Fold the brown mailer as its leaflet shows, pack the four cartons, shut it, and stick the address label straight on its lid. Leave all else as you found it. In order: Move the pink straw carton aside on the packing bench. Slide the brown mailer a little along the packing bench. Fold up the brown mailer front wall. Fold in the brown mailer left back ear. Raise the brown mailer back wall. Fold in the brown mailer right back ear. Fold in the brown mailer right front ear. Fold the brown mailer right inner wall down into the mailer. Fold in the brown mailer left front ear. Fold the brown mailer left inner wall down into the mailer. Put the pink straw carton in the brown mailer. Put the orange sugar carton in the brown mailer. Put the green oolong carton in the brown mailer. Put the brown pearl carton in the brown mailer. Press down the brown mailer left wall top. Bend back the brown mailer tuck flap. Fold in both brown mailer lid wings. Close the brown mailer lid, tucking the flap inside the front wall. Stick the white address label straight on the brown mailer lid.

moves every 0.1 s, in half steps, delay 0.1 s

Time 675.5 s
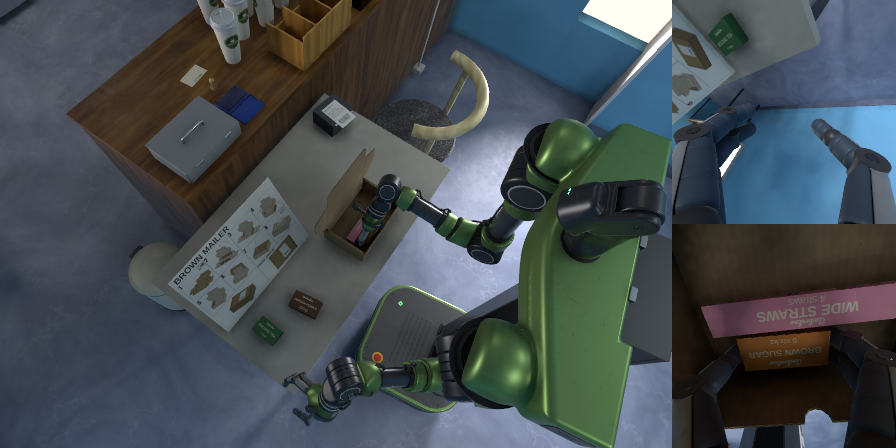C567 R546839387500600500556500583085t500449646i512551646m488551647e630790360 L486799252436576512525535410061t500540645i512461646m488461646e595788267

Rt500498500i500502500m500502500
Rt500497500i500503500m500503500
Rt500497500i500504500m500504500
Rt500497500
R500500500i500502500m500501500
Rt500498500
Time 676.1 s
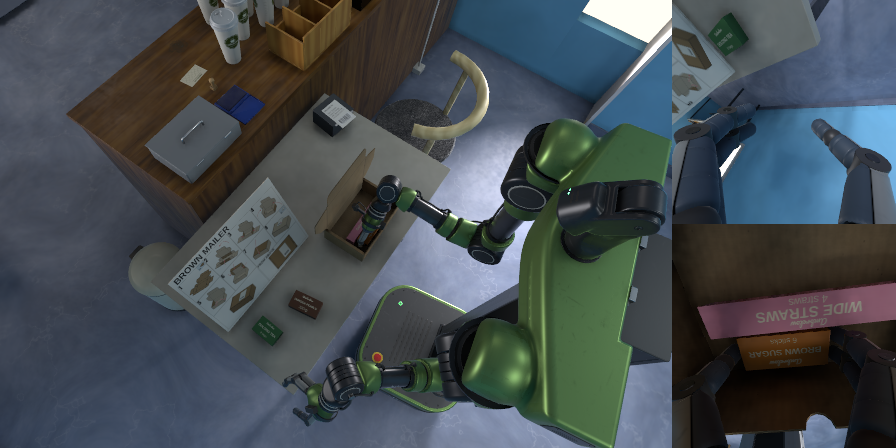C567 R546840387500600500556500583094t500444646i512556647m488556647e631790360 L486799252436576512525535410061t500540645i512461646m488461646e595788267

hold
hold
R502452501
R502408499i500499500
R499374498
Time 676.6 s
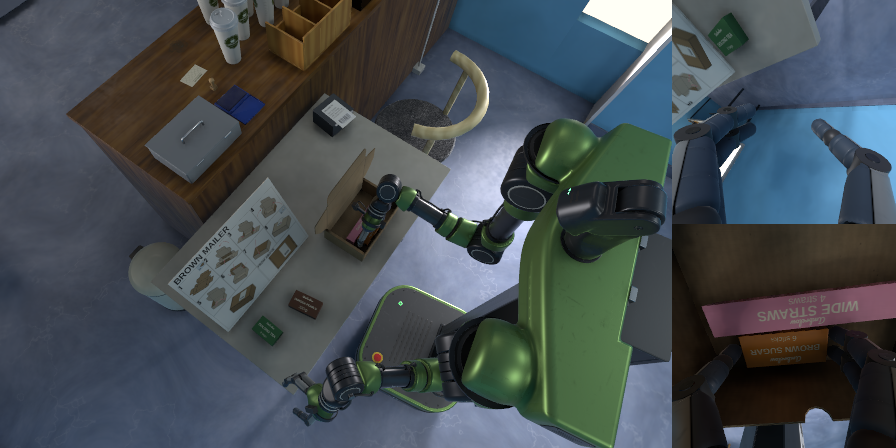C567 R546836387500600500556500583095t500443646i512556647m488556647e631790360 L486799252436576512525535410061t500540645i512461646m488461646e595788267

R496372493t500504500i500496500m500496500
R484390481500500500500t500503500i500498500m500498500
R468412465501500502500t500507501i500495501m500495501
R448444441503500505500t500505500i500495500m500495500
